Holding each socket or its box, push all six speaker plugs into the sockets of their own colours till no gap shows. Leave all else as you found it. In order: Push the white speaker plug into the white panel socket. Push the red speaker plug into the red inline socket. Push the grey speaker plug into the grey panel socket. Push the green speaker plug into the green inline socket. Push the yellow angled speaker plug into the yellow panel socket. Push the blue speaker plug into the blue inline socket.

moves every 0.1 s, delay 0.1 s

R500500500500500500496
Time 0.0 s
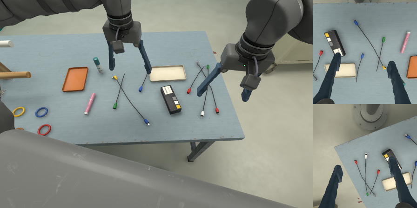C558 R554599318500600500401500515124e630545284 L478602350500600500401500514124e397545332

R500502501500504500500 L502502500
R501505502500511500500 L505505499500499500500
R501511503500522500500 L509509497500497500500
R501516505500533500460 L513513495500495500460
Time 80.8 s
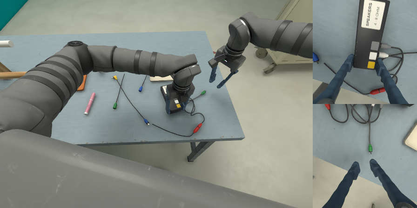C558 R572636361500600500436500576028e618549295 L524652335499600501596501527056e442582341

L500505500
hold
hold
L500501501500500500522
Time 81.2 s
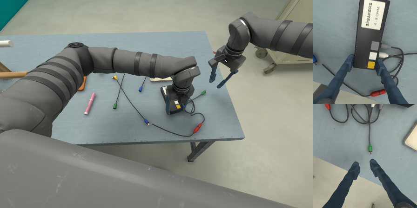C558 R572636361500600500436500576028e618549295 L524653335499600501596501527056e442583341

L500500501
hold
hold
hold
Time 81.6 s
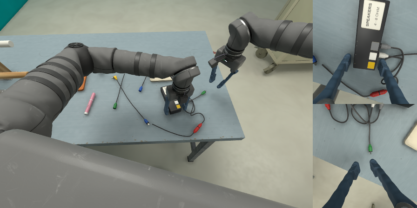C558 R572636361500600500436500576028e618549295 L524653336499600501596500527078e442583341

hold
hold
R498502499 L500488501
R497503499 L498477501500500500460
R494505499 L486465502500502500460
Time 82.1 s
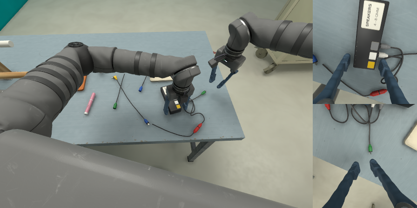C558 R572636361500600500436500576028e618549295 L524652336499600501596501527078e442582341

R493507500 L470463503500504500460
R491508500500501500500 L452472506499507500500e451482499
R491508499 L438485507499509500500
R490508499 L431497507499510501466
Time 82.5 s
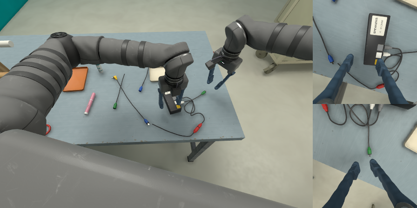C558 R569638361500600500436500577028e617550296 L514641337500600501597500523049e434575342

R490508499 L428503507499511500500
R490508499 L428505507499511501500
R491508500500501500500 L427506507499511500500
R491508499 L427505508499511501500
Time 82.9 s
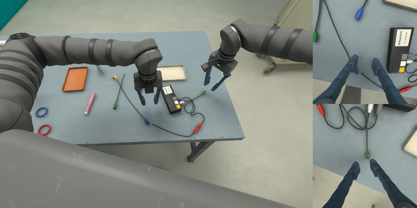C558 R566641360500600500436500577028e616552297 L492642340500600501599500511036e411573337

R491508499 L427505507499511500500
R490508499 L428505508500511500500
R491508500 L430506507500511500500
R492507500500501500500 L439505506500510500500
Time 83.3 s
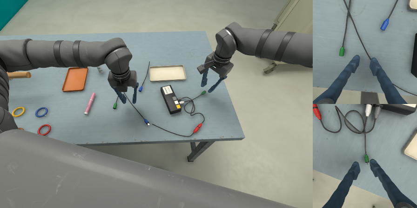C558 R563643360500600500437500578028e614553298 L468643342500600500600500499028e390569326

R494505500 L451504505500508501500
L469502503
R498502500
hold
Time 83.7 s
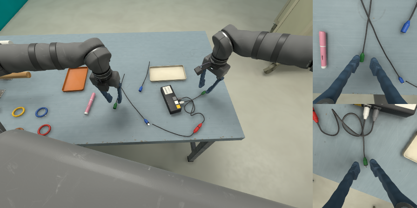C558 R561645360500600500438500578028e613554299 L454645344500600500600500490028e377565315

hold
hold
hold
R500508500500500500493 L499508502500499500493
R500516500 L498517502
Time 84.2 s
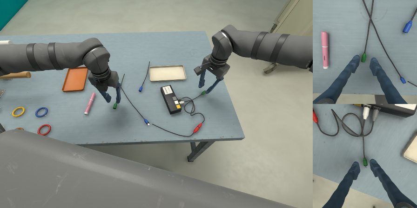C558 R561645360500600500438500578028e613555299 L453645344500600500599500490028e376565314

R500526500 L498526502
R500529500 L498530501499499500500
R500525500 L499526501
R500518500 L500518501
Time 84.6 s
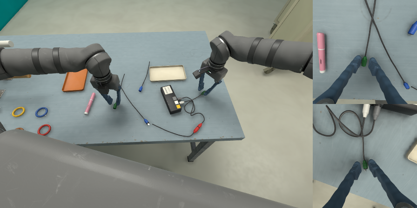C558 R561651360500600500438500578021e611559300 L452651344500600500600500491021e377567314

L500510500
L500504500
hold
hold
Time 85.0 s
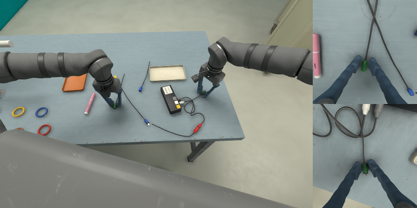C558 R561656360500600500438500578021e611561300 L452656345500600499600500491021e378569314

R500500500500501500479 L500500500500500500479
hold
hold
hold
hold
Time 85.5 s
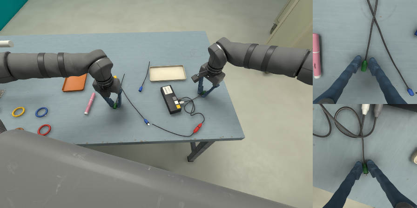C558 R561656360500600500438500579012e611561300 L452656344500600499600500491014e378569314

hold
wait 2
R500496500 L500489500
R500492500 L501476501
R500485500 L505459504500500498500
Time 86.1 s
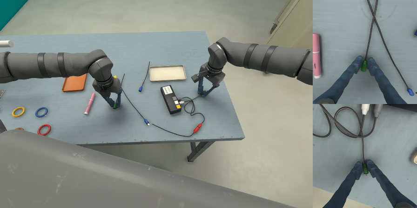C558 R561656360500600500438500579012e611561300 L452656344500600499600500491013e378569314

R500480500 L511448507499501497500
R499477499500499501500 L524447515497503494500
R498476499501498502500 L537452523495505491500e518486522
R495476497501496504500 L548461530494507488500
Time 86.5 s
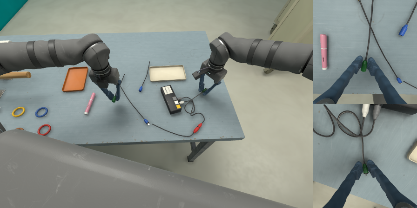C558 R561650360500600500438500579012e612558299 L455641347503600499600497490013e377564315

R492477496502494505500 L554467534494507487500
R489477495503493507500 L556470536494508485500
R487479494505491508500 L557472536494507485500
R485481493505490509500 L559475534495507484500
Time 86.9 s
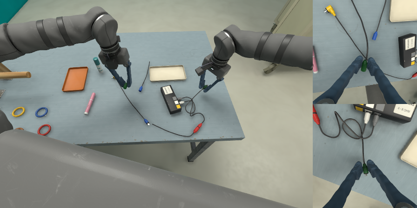C558 R559643359495600502434495575012e615554297 L471629357515598491597483484013e387562325

R484482492506490510500 L562479531495507484500
R484483492506490510500 L566486526495508483500
R484484492507490510500 L569493521495508482500
R484484493507489509500 L571499515495507482500
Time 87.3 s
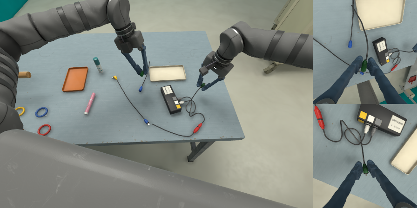C558 R554637357485599508427484567012e621554293 L491622367531594482591466477013e400564333

R484484493507489509500 L572503512495507482500
R485484494507490509500 L572506510496507482500
R486486495507491509500 L573507510496507482500
R489488497507492507500 L573507509496506482500
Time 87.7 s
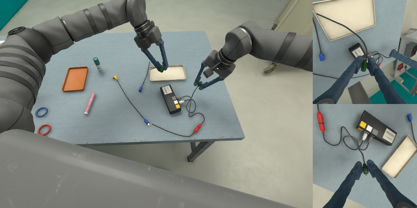C558 R549632355474596513422471556012e625554289 L513622371546585473580447472013e416570339

R492490499505494506500 L573507509496506481500
R496493502504496504500 L572507509497505481500
R499495504502497503500 L570507507497505481500
R502498506 L563508498498504483500
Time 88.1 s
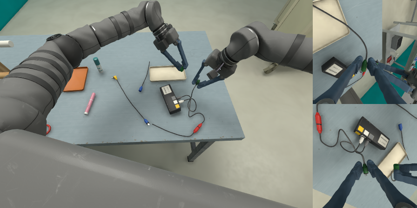C558 R546628354466593517421463548012e628556286 L537624374559572465566431470013e435577342

R503499507 L552508489498503486500
R503500506 L534507485
R503500505 L517505486500500495500
L506503490
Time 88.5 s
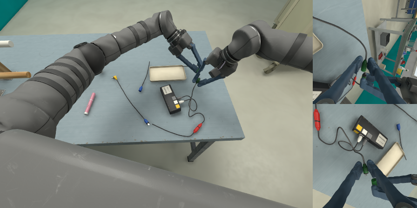C558 R548626353465592517420461545012e630555284 L555625369569561461553421470013e451582337

L501501495500500499500
L500500498
hold
hold
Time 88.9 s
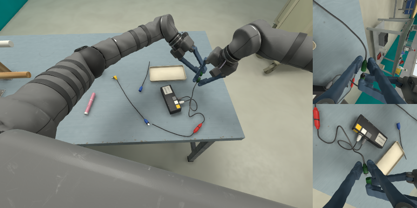C558 R547628357465592517420461546012e628556286 L556627370570560461551420469013e448585340

hold
hold
hold
R500500501502500501500 L500500500499500498500
R500500502504499502500 L500500500498500497500
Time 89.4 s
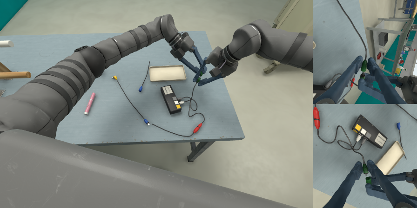C558 R547628357465592517420461546012e628556286 L556627370570560460551420469013e448585340

R501500503505498503500 L500500500498500496500
R501500504505498503500 L500500500498500496500
R501500504505498503500 L500500500498500495500
R500500504505499503500 L500500500497500495500
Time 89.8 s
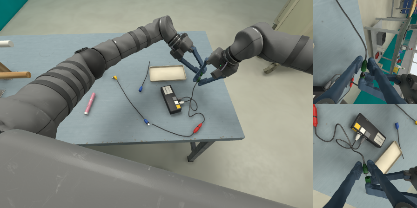C558 R548628358462590521421457543012e629557284 L556627370572556459548417471013e448586339

hold
L500500500
hold
hold
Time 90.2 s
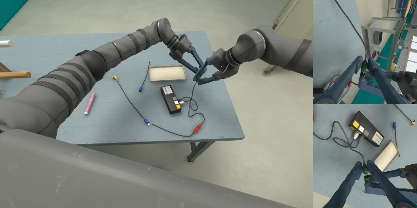C558 R548628359460588524422453541012e631559283 L556627370574552458545415473013e448588339

R501501500
R501501501499500501500
R502501502
R502500504
R502500504
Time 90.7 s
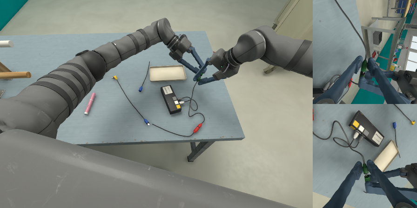C558 R548628359459588524422453541012e631559283 L556627370574552458545415473013e448588339

R503499505
hold
hold
hold
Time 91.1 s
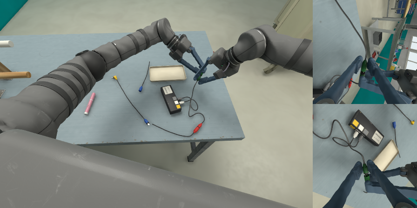C558 R548628360459588523422453541012e630559283 L556627370574552458545415473013e448588339

R503500504
R503500505
hold
hold
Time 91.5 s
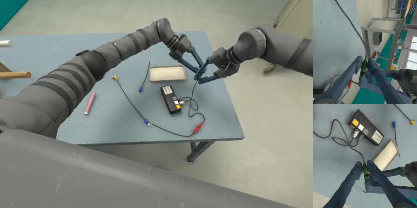C558 R549628360459588523422453541012e630559283 L556627370574552458545415473013e448588339

hold
R503499505
R504499506
R505499507
R505499507
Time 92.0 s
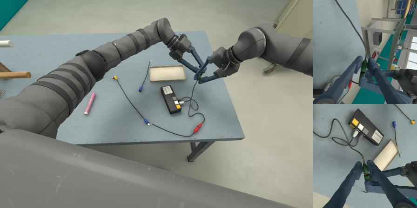C558 R549628361459588523422453541012e630559283 L556627371575552459545415473013e448588339

R505499508
R506499508
R506499509
R507499509
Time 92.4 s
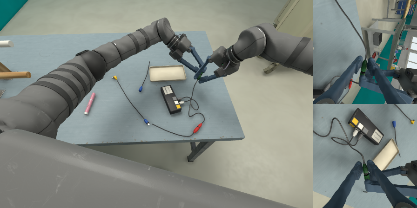C558 R549628361459588522422453541012e630559284 L556627371575552459545415473013e449588339

R506499509
hold
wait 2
R502500503501500500500 L499500498499501500500
R500500500500500500500 L500500500500500500500
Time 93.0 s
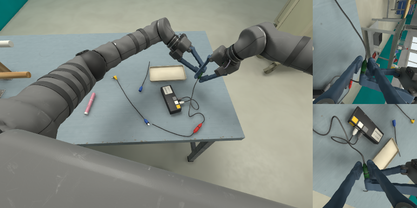C558 R549628362459588522422453541012e629559284 L556627371575552459545415472013e449588339

R500500499
R499500498
hold
R498501498
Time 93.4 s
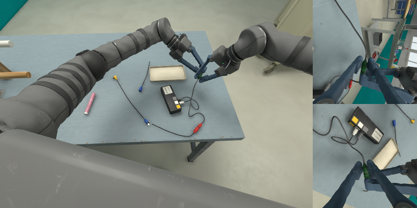C558 R550628362459588522422453541012e630559284 L556627371575552459545415472013e449587339

hold
hold
R499500498
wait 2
L499500499
L498500497500500500511
hold
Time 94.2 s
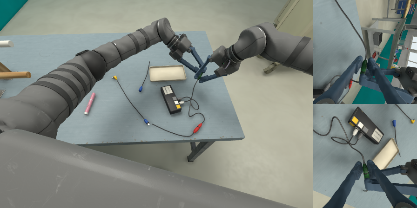C558 R549628362459588522422453541012e630559284 L556627371574552459545415472013e448588339

L498499500
L496497503
L491493506
L483488510
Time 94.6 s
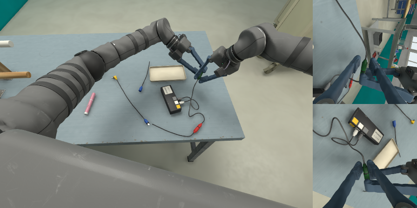C558 R549628361459588522422453541012e630559284 L555627370574552459545415472024e447588339

L475484513500500501504
L469487511499498505500
R500501500 L464493507499495511500
R503505501499499497500 L454500504498491519500
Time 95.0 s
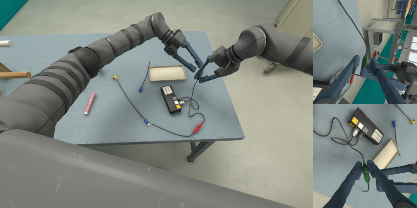C558 R549628361458588522422453541012e630559284 L549623374574553459546415473028e443585340

R507509503497499494500 L443503502497488526500
R513516506495498489500 L434504502497485530500
R518521507493498485500 L430505502498483532500
R522525509492498482500 L429505502499482532500
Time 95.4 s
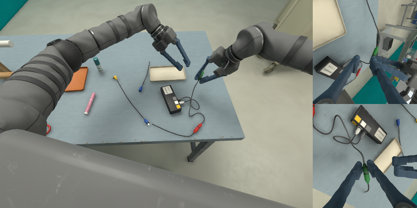C558 R551630362463591519419458541012e628559286 L532623375563569466568429481028e429578341

R523526509491498481500 L429506503501481531500
R523526509491498481500 L428507503502480529500
R522527508492497482500 L428509503503479528500
R520527508492498484500 L429511503503479526500e468483490
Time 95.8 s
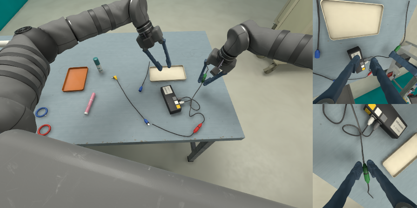C558 R558639365480598509412478542012e620556294 L510625376543588478590456498028e416569340

R518528507493498485500 L430514503503480523500
R513530505495499489500 L432517504503481520500
R508530503497499492500 L433521504504482518500
R504526502 L435525505504483516500
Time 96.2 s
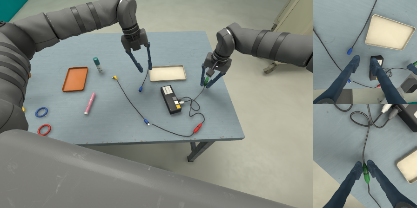C558 R564648367496600501409496541012e610556301 L487629377523597489596480519028e405564336

R502519501 L436528505504484514500
R501513500 L436530505504484512500
R500508500500500500516 L439530504503485510500
R500505500 L447526504503487508500
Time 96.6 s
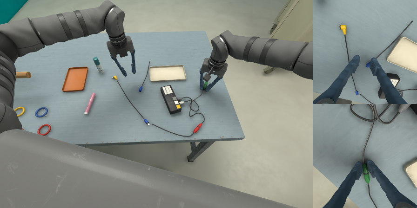C558 R565655368500600500409500541012e607560302 L466637379508600496593494536028e395564331

L459521503503490506500
R500501500 L474513502502494504500
L487507501
hold
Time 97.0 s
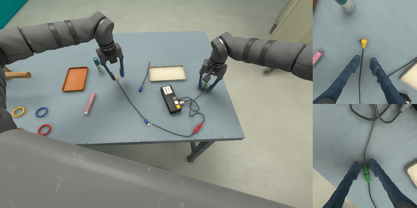C558 R565656368500600500409500541028e607560302 L452645380501600500588499547028e389566326

hold
hold
hold
hold
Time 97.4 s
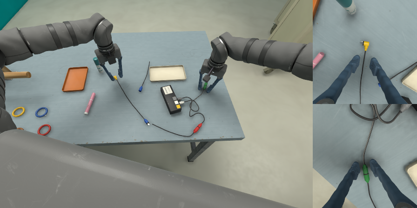C558 R565656368500600500409500541028e607560302 L451645380500600500588500548028e389566326

hold
hold
hold
hold
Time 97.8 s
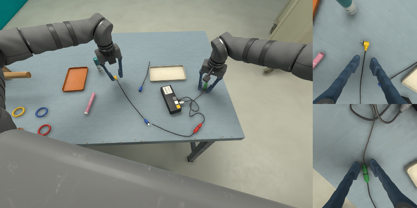C558 R565656368500600500409500541028e607560302 L451645380500600500588500548028e389566326

hold
hold
hold
hold
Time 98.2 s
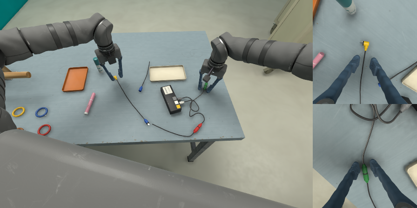C558 R565656368500600500409500541028e607560302 L451645380500600500588500548028e389566326

hold
hold
hold
hold
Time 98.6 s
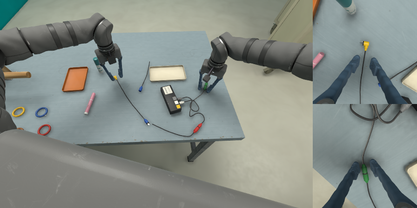C558 R565656368500600500409500541028e607560302 L451645380500600500588500548028e389566326

hold
hold
hold
hold
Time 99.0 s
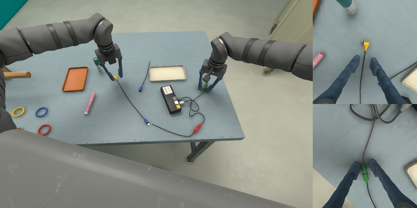C558 R565656368500600500409500541028e607560302 L451645380500600500588500548028e389566326

hold
hold
hold
hold
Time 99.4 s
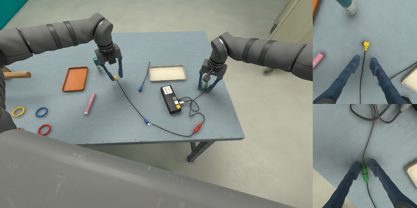C558 R565656368500600500409500541028e607560302 L451645380500600500588500548028e389566326

hold
L499508500500502501489
L497517501500503501500
L497526501500504501500
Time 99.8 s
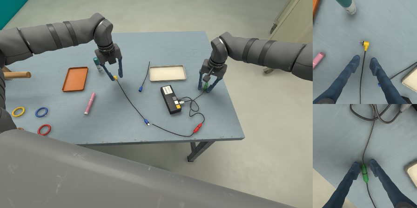C558 R565656368500600500409500541028e607560302 L451646380500600500588500548028e389566326

L497529501
L498525500
L499518500501501500500
L500510500
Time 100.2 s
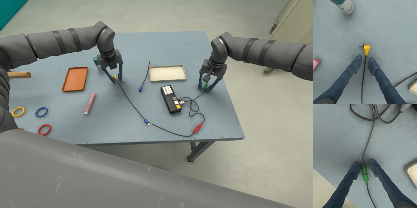C558 R565656368500600500409500541028e607560302 L450654380499600500589501545017e390569326

hold
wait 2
L500502500500500500492
L500502500500500500492
L500502500500500500492
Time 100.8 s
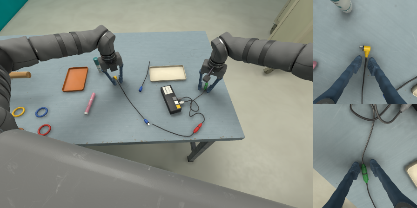C558 R565656368500600500409500541028e607560302 L450656380500600500590500544017e390570326

hold
hold
L500501500500500500493
hold
hold
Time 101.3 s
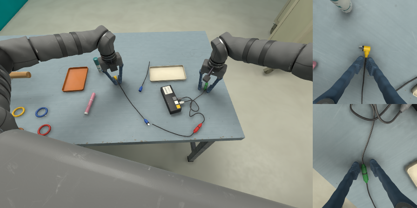C558 R565656368500600500409500541028e607560302 L450656380500600500590500545007e390570326

hold
hold
hold
hold
R500489500 L500489500
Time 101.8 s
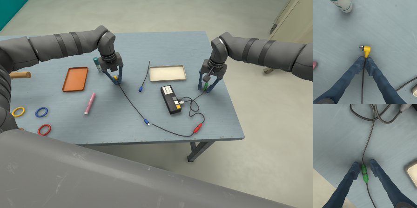C558 R565656368500600500409500541028e607560302 L450656380500600500590500545003e390570326

R500476499500501501500 L500476500
R498461494498509506500 L502456500
R496453488495517512500 L507443499
R494457481491526518500 L518438496500501500500
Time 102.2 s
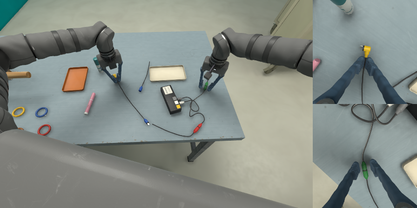C558 R565650367498600500410499543028e609557301 L450651380500600501590500544003e389568325

R493463478488532522500 L531440492501501501500
R492472476484535523500 L544448488502501501500
R492477475481535523500 L554456486503501501500
R491479476478535522500 L559464484503501501500
